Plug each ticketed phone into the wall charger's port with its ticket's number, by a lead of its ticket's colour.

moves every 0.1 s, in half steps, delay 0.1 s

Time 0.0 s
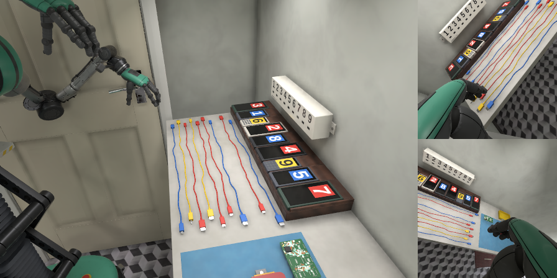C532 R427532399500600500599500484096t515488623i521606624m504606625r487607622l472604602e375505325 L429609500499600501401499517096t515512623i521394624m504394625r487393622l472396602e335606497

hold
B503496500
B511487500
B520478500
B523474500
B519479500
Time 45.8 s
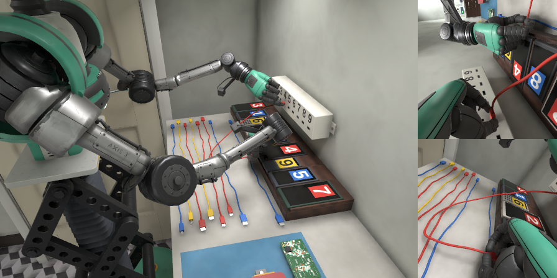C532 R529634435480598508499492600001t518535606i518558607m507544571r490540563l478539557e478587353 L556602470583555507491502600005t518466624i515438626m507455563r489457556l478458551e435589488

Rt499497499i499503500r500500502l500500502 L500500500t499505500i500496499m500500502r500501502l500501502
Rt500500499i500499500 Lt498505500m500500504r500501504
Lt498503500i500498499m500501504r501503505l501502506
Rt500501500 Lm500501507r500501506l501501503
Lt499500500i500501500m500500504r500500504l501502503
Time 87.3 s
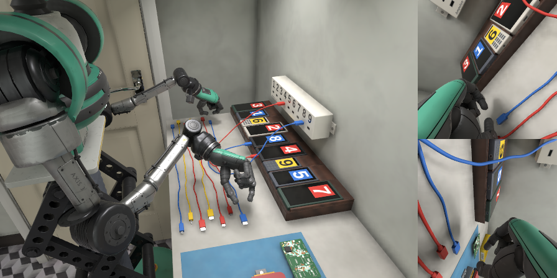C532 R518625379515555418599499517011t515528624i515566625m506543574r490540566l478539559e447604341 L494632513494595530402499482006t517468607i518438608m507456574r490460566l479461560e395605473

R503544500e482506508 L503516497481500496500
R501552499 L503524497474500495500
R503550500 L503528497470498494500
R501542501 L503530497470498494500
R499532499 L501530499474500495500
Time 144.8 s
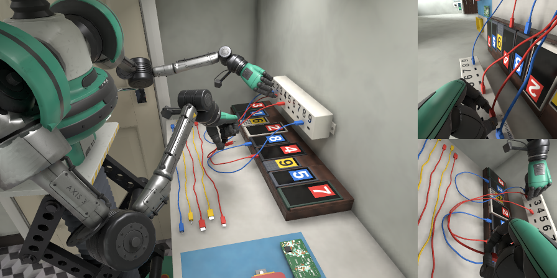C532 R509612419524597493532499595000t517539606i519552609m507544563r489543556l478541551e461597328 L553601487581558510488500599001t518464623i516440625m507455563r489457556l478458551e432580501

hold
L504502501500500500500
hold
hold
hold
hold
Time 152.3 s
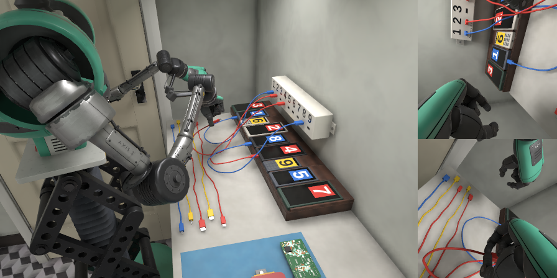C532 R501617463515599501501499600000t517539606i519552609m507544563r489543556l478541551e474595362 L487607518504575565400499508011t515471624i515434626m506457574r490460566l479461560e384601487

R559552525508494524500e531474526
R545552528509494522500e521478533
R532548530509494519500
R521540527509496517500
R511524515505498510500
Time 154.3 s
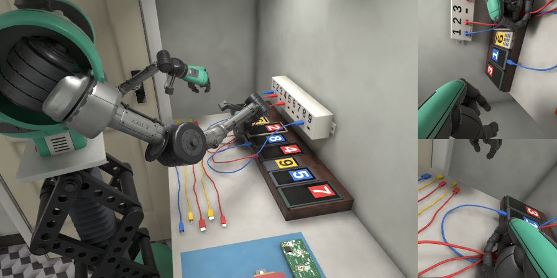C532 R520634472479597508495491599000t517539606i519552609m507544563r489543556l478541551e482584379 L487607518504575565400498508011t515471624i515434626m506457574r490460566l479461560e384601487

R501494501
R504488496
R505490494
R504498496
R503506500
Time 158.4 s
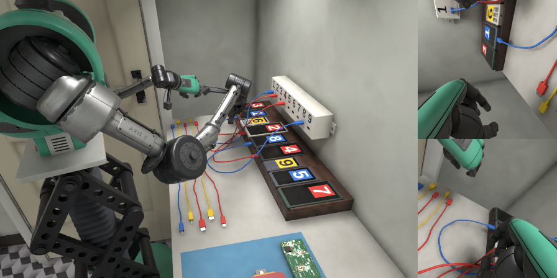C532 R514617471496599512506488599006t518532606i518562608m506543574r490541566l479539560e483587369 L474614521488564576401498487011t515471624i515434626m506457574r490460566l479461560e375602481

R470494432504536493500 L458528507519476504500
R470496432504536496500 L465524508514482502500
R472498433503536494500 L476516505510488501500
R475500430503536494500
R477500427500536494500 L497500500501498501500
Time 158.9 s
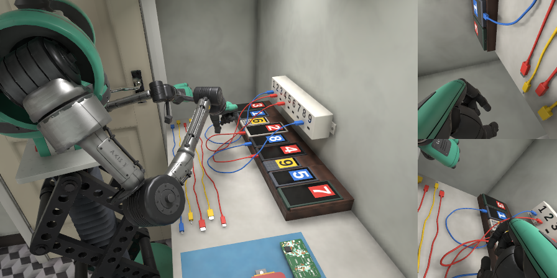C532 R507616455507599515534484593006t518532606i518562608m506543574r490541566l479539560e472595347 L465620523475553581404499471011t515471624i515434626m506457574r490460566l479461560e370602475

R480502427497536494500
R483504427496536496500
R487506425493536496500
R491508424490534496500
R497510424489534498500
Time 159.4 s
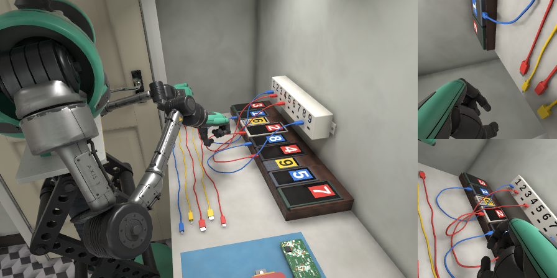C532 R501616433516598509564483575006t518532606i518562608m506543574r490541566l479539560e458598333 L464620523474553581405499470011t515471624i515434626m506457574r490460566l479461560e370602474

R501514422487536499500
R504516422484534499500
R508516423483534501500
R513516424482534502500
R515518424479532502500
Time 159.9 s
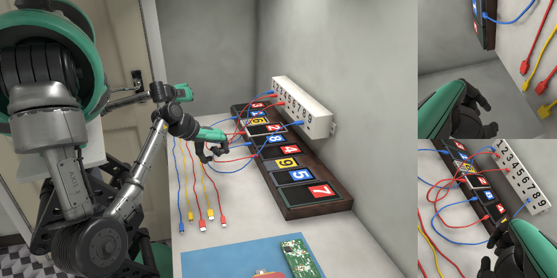C532 R502620412517598493584490553006t518532606i518562608m506543574r490541566l479539560e449597324 L464620523474553581405499470011t515471624i515434626m506457574r490460566l479461560e370602474

R517520426479530502500
R517520431480528504500
R513516444483524503500
R508510461487518502500
R504504481
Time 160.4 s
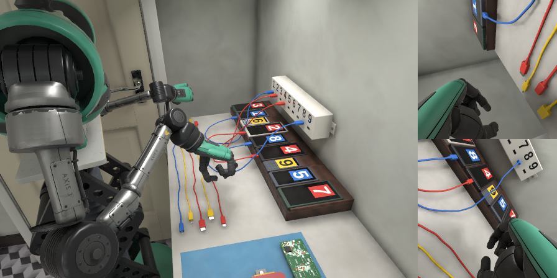C532 R505624394510596474595498532006t518532606i518562608m506543574r490541566l479539560e446596321 L464620523474553581405499470011t515471624i515434626m506457574r490460566l479461560e370602474

hold
L500500500
hold
B500499496
B499495483
B499489466
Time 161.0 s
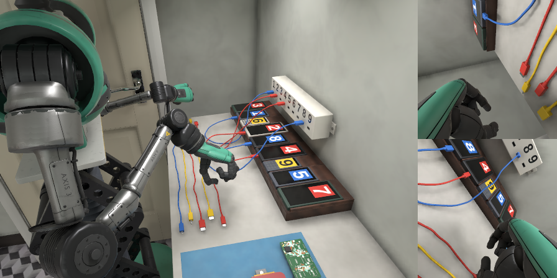C532 R505624392509596472596499529006t518532606i518562608m506543574r490541566l479539560e445596321 L465620522475553581404499471011t515471624i515434626m506457574r490460566l479461560e370602475

B498486457
B499487461
B499492477
hold
hold
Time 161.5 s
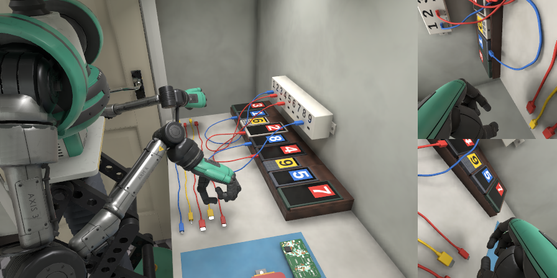C532 R505624374506596472598499517006t518532606i518562608m506543574r490541566l479539560e436596311 L480619508484552584402499482011t515471624i515434626m506457574r490460566l479461560e381602473

hold
hold
hold
hold
R500500500
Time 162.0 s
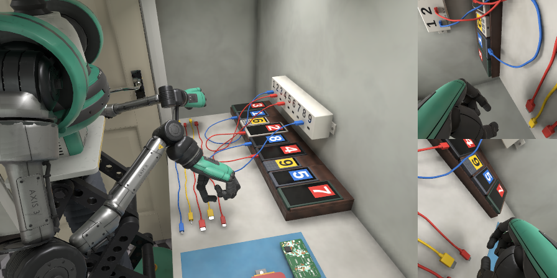C532 R504624375506596472598499518006t518532606i518562608m506543574r490541566l479539560e436596311 L480620509484553584402499482011t515471624i515434626m506457574r490460566l479461560e380602473

hold
hold
hold
R501514501510502501500 L501520499
R503530506519506504500 L501542499500498500500
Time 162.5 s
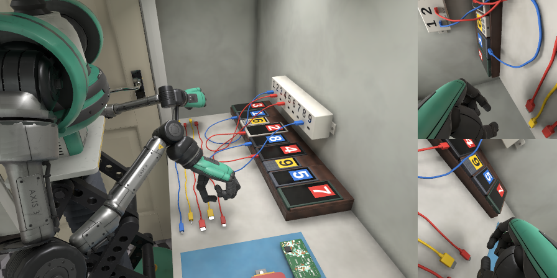C532 R504624376506596472598499518006t518532606i518562608m506543574r490541566l479539560e436596311 L480620509484553584402499482011t515471624i515434626m506457574r490460566l479461560e380602473

R503544508526508505500 L501556501
R505550510530510503500 L501560501500498500500
R503552508530510503500 L503558500500498500500
R503548506524508503500 L501552499500498500500
R502538504516504501500 L500542500
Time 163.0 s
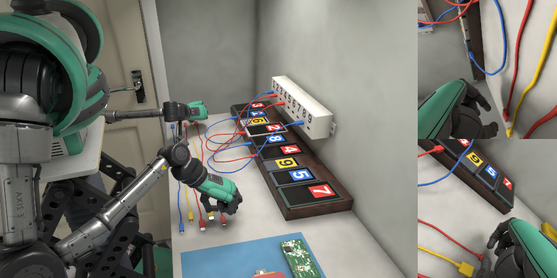C532 R505637379501600496600499509006t518532606i518562608m506543574r490541566l479539560e429596310 L480635510482552583402499480011t515471624i515434626m506457574r490460566l479461560e381603471

R499530501 L500530500
R494520500 L497518500499500499500
R493514499 L493510499
Rt500498502
Lt501501501
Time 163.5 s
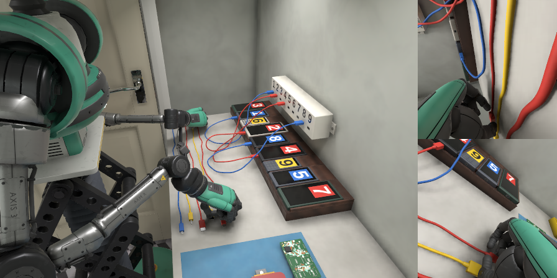C532 R505642379501600501600499508003t517535604i518562608m506543574r490541566l479539560e426595309 L479640509483553583402500480011t514471624i515433626m506457574r490460566l479461560e381603470

R499512499t501496503
Rt501495504 Lt502502501i501503499
Rt500499503i500498500 Lt502498500i501505499
R497508500t500502503i500495500 Lt501495500i501507500
R497506500 Li500505500
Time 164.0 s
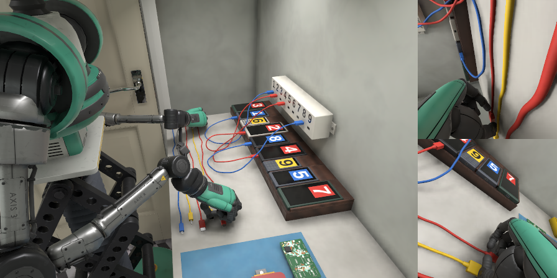C532 R505642379501600501600499508002t517535604i518561608m506543574r490541566l479539560e426595309 L479640509483553583402500480010t514470624i515434625m506456574r490460566l479461560e380603470

R499506499t500501502i500495500 Lt501495500i501506500
Rt500501502i500495500 L497504500t501495500i501508499
Ri500495500 Lt501495500i501509499
Rt500501502i500495500 Lt501499500i501505499
Rt501499500i501497498 Lt502490496i503514495m500500499r500500499l500500498
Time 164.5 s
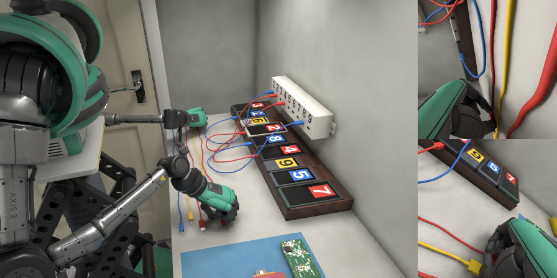C532 R505641379501600501600499508000t517538605i519555609m507543574r490541566l479539560e426595309 L479640509483553583402500480004t514465625i515437627m506456574r490460566l479461560e380603470

Rt501500499i501496497m500500498r500500498l500500498 Lt503480492i504523491m500500497r500500497
Rm500500497 Lt503474489i505528488l501500497
Rt501502500i501495498r500500497l500500498 Lm500500497r500500497
Rm500500498l500500498 Lm500500497r500500497l501499497
Lm500500497
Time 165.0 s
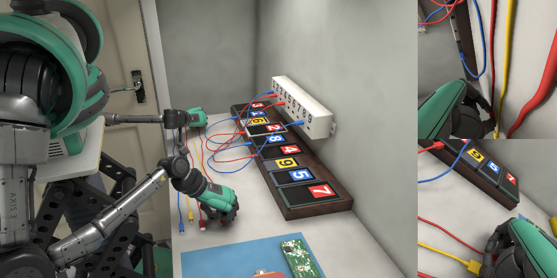C532 R505642379501600501600499508000t518538604i519554608m507543571r490540563l479539558e426595309 L479640509483552583402500480001t514463624i516439626m506456571r490460563l479461557e380603470

Lt504476490m500500497r500500497l500500498
R500498500 L499498499m500500497r500499497l500500498
R500486500 L499484499500500500500
R497466500 L497462497m500500497r500499497l500499498
R493444502t500503500i500497499m500500499 L493442496500502500500t503482493i502521492m500500497l500499498
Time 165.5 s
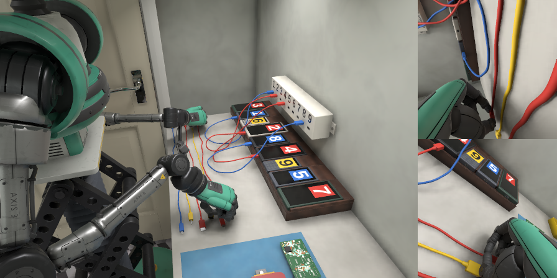C532 R505640379501600501600499508000t518539605i520551607m507543571r490540563l479539557e426595309 L479638509483552583402500480001t514464624i517439626m506456566r490459559l479460553e380603470

R490436502499498507500t500504499i500497498r500501499l500501499e521496495 L484434494500508500500t503489497i501514496r500499498
R489448500498494514500t500504499i500496498m500500498 L478444491501516501500m500499498l500499499
R493474502t500505498i501495497r500501498 L484472494r500499499l500499499
Rt500506497i501494496l500500499 L494494497500504500500t502485495i502516494r500498499
Rt501507497i502493496m500501499 L500500500t502487496i501513496
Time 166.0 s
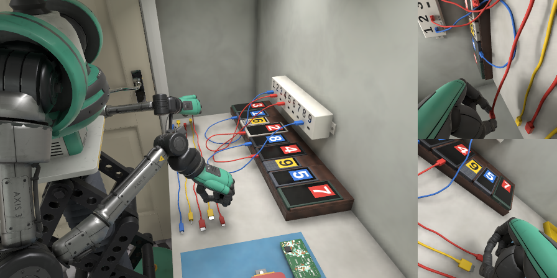C532 R502628380495600500599505511000t518540605i519551607m507543569r490541561l478540556e430594308 L476626507489552585401500488003t515465625i516440626m506455563r490458556l478459551e373600473

Rt501504498i501495497m500500497r499500497l500501498
R501502499t500502499i500497498m500500498r499500498l500500498 Li502512496
R505516491501496496500t500498500i499502499m500499500r499500500l501500500
R509532484501492493500t500492502i499510500m500500502r500500503l501499504
R511540480501490493500t500488503i498514501m499500507r500499504l500500504
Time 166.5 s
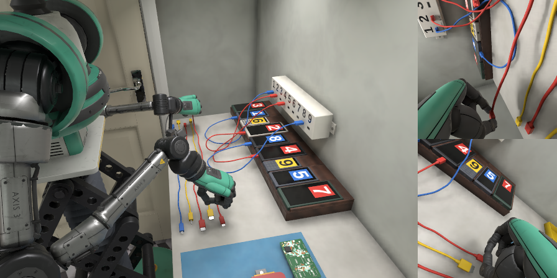C532 R503631378497600500599503513000t518539605i519552607m507543567r490541559l478540554e429594308 L476626508490552584401500488003t515465625i515439626m506455563r490457556l478458551e373599473

R511538480501490493500i498512501l500500503
R508534486501492496500t500495500m500500505r500500502l500500502
R504532493t500499499r500500502
R501528499r500500502
R499522501501500499500i500499500r500500502
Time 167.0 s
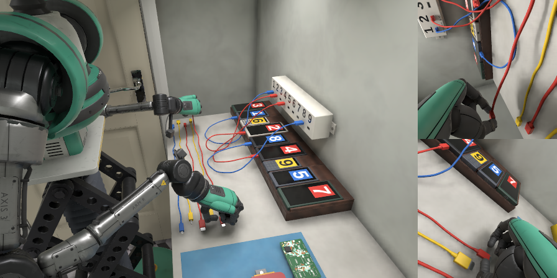C532 R505639375500600500598500519011t518529607i517566608m506543574r490541564l478540558e427590303 L476626507489552585401500488003t515465625i515439626m506455563r490457556l478458551e373599473

R499512501r500500502l501499501
R501504501
R510500501
R519500504
R523500505i500501500
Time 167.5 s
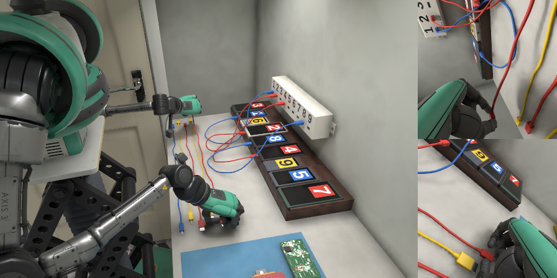C532 R506642375501600501598499519010t518529607i518565608m507543574r490540566l479539560e426591304 L476626507490552585401500488003t515465625i515439626m506455563r490457556l478458551e373599473

R523500505
R521500503
R519496504499500499500
R509480502496500499500
R500466503493500499500
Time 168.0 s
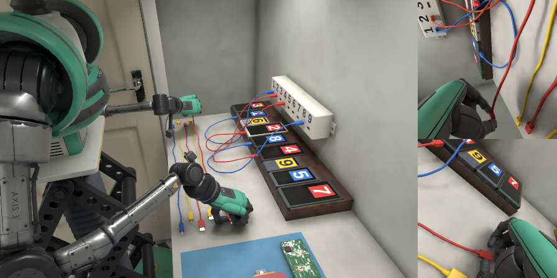C532 R512642376501600500598499519011t518529607i518565608m507543574r490540566l479539560e430593306 L476626507489552585401500488003t515465625i515439626m506455563r490457556l478458551e373599473

R496464504484500496500
R497468506476500494500
R497470506470500494500
R497474506472500495500
R497480506477500495500
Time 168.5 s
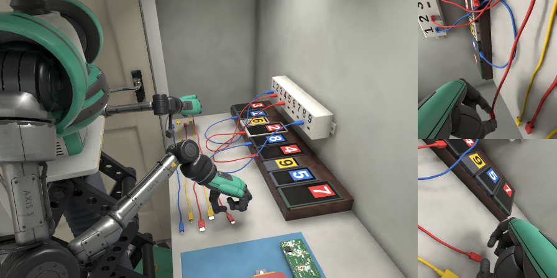C532 R511634377504599484598499519011t518529607i518565608m507543574r490540566l479539560e435595310 L476626507489552585401500488003t515465625i515439626m506455563r490457556l478458551e373599473

R499486504484500496500
R501492501491500498500
hold
R500500500
hold
Lt501487496
Rt500501500
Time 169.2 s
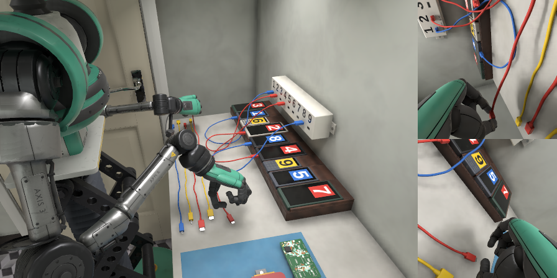C532 R511631377507596472598499519011t518529607i518565608m507543574r490540566l479539560e438597314 L476626507489552585401500488003t515465625i515439626m506455563r490457556l478458551e373599473

R499504501506496503500i500499500
R496512504513492504500t500505498i500496498m500500499r500500499l500500499e496488478
R496518504520486508500t500502500i500497500m499500500r500499500l501500500e490482466
R496524507527482509500t500503499i500497499r500500499l500500499e486478462
R496528507527480509500t501507497i501493497m500500497r500500497l500500498
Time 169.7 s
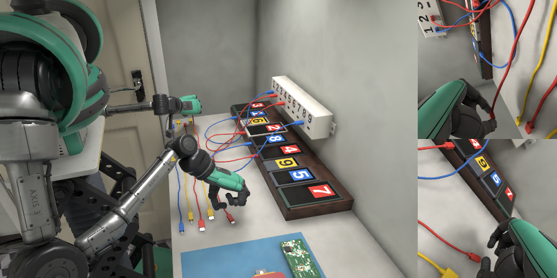C532 R510633378505598480597500525006t518532606i518563607m506543574r490540566l479539559e437595310 L476626507489552584401500488003t515465625i515439626m506455563r490457556l478458551e373600473

R495530509526480507500t500499500i500499500m500501500r500501500l500500501
R496528507521486506500t501503499i501495499m500501499r500500499l500500499
R496528502513494504500t499496502i499503502m500500502r500500502l500500501
R496524499504498501500m500500502
R494518497
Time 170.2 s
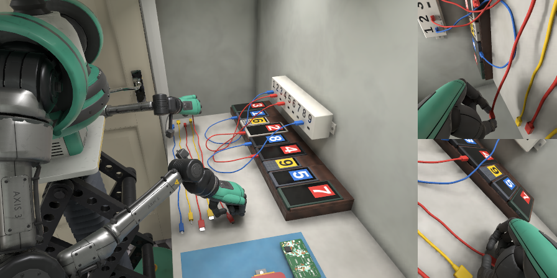C532 R509641381501600500592499538001t518535605i519559606m506544572r490540565l478539558e434590303 L476626507489552585401500488003t515465625i515439626m506455563r490457556l478458551e373600473

R496508499
Ri500501501
hold
hold
Rt500503500i500498501
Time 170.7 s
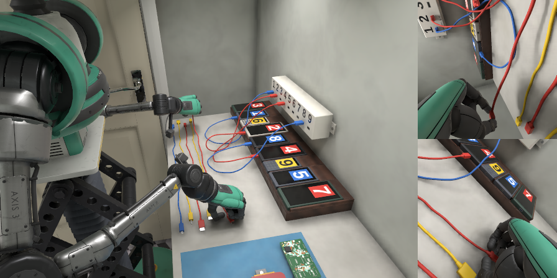C532 R509643380501600501592499539006t517532606i518562607m506544574r490540566l478539559e433590303 L476626507489552585401500488003t515465625i515439626m506455563r490457556l478458551e373600473

Rt500504501i500496501
Rt500504500
Rt500503500i500495500
Ri500495500
hold
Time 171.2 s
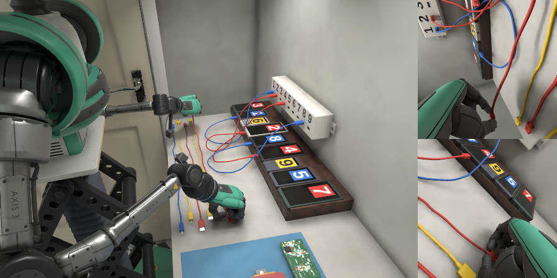C532 R509642381501600501592499539000t517536606i518558608m506543574r490540566l478539559e433590303 L476626507489552584401500488003t515465625i515439626m506455563r490457556l478458551e373600473

Rt500502500i500496501
Ri500496500
Rt500498500i500498500
Rt501503497i501496497m500500499r500500499l501500499
Rt502510494i502490494m500500497r500500497l501500497
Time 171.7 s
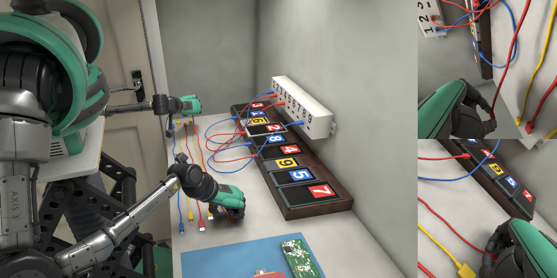C532 R509642381501600501592499539000t517537607i519555608m506543574r490540566l478539559e433590303 L476626507489552584401500488003t515465625i515439626m506455563r490457556l478458551e373600473

Rt502514492i503487493
Rm500500497r500500497
Rt501510495i502490495m500500497r500500497l501500498
Rt501507497i502493496m500500497l500500498
Rt501504499i501496498m500500497r500501497l500501498
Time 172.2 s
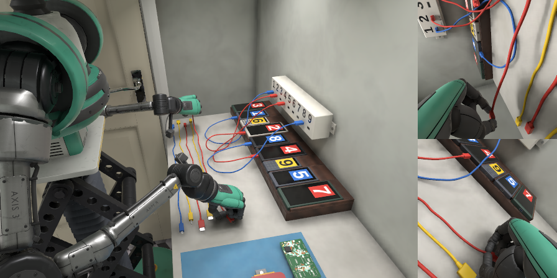C532 R509643381501600501592499539000t518539605i519553607m506544570r490540562l479539556e433590303 L476626507489552584401500488003t515465625i515439626m506455563r490457556l478458551e373600473

R499504499t500502500i500497499r500501499
hold
Rt500503499m500500502r500500501l500500501
R500496497 L510494490499506501500
R501482499 L525486476499514504500
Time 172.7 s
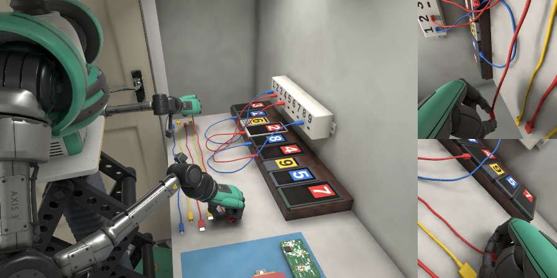C532 R508642381501600501592499539000t517538606i519553607m506543567r490541560l479540554e433590303 L476626508490552584401500488003t515465625i515439626m506455563r490457556l478458551e373600473

R500460500t501504498i501496498r500500501l500500501 L542476463500524506500
R493442502499500501500t501505498i501495497 L553468451500530508500
R482434502498496509500i501494497r500501500 L559464445499534510500
R472438501491492519500t501506497m500500499r500501499l501500499 L562462445499536510500
R478448504487486523500t501506497i502493496m500501498r500501498 L562464445499538510500t501484495i503515495
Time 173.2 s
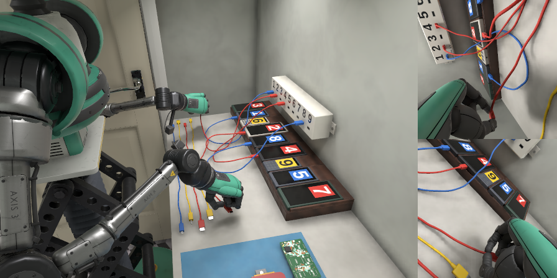C532 R506632381499600500592501540000t518539606i519553608m506543569r490541561l478540556e435588301 L487620497505553585401493509003t515465625i515439626m506455563r490457556l478458551e380601476

R498460514487476520500t501507496i502492495 L560466444499538510500t501482493i503518493
R524470525488470513500t501508496l500500499 L559466445499536507500t502479492i503520492
R545476531489466506500i500492495m500500499 L559468445497536506500t503477491i503522491
R557480533493464499500t501509495i500491494r499500499l500501499 L557470444496538504500t504475490i505525490
R561486532497464494500t501510495m500500499 L556472445497538503500t504474489i505526489
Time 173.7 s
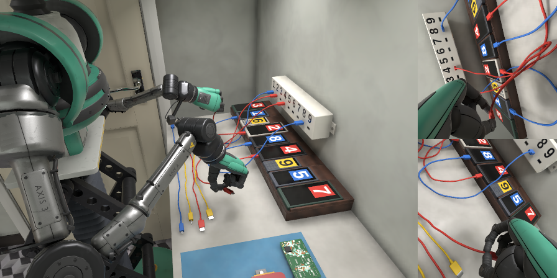C532 R508621384487598486580519557000t518539606i521553608m506544567r490542560l479540554e451589306 L504611482528554579410485542002t514465624i515440626m506455563r490457556l478458551e394602481

R558490526501466490500 L553472446497538500500
R556496519506468484500t502511494i503489493m500500499r500501499l500500499 L553474446496538499500
R549502512511468483500 L550476446494538497500
R543508504514468485500t502512493i503488492m500500498r500501498 L549480447496538496500
R535516497517468491500 L548480449494538495500
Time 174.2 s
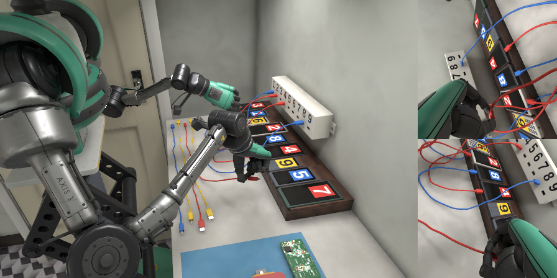C532 R523619391501599485559511580000t517539606i519553608m506544566r490542558l478541553e461587311 L520604466552557564430486570002t514464624i515440626m506455563r490457556l478458551e408600485

R527522492517468497500t502514492i503487491l500501499 L546482450494536495500
R521524486514468502500 L546484450493536493500
R516524485513466507500 L546486450493536493500
R513526482510466510500m500501499r500500499l501500499 L550488451493538493500
R511528483510466512500 L558492452493538493500
